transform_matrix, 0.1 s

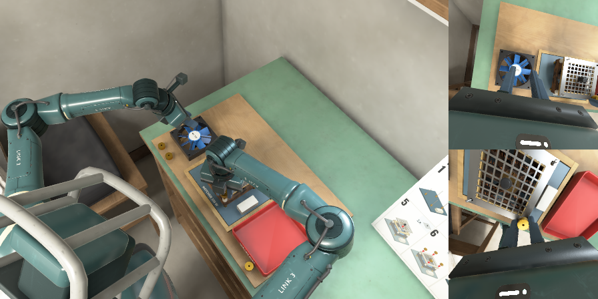R 427 -11 909, 0 0 -100, 22 -98 0, 22. L 563 188 957, 44 -24 -87, -47 -88 1, 31. Base. Camera 39 -272 1854, 45 30 -84, 51 -86 -3
right matrix: 0.976 0.218 0.000 0.427 0.218 -0.976 -0.001 -0.011 -0.001 0.001 -1.000 0.909; gripper: 0.022
left matrix: 0.767 -0.467 0.441 0.563 -0.402 -0.884 -0.238 0.188 0.501 0.005 -0.865 0.957; gripper: 0.031
base: 0.000 0.000 0.000

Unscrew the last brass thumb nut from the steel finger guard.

right matrix: 0.731 0.682 -0.004 0.426 0.682 -0.731 0.000 -0.012 -0.003 -0.003 -1.000 0.909; gripper: 0.018
left matrix: 0.766 -0.467 0.442 0.563 -0.402 -0.884 -0.237 0.187 0.501 0.004 -0.865 0.957
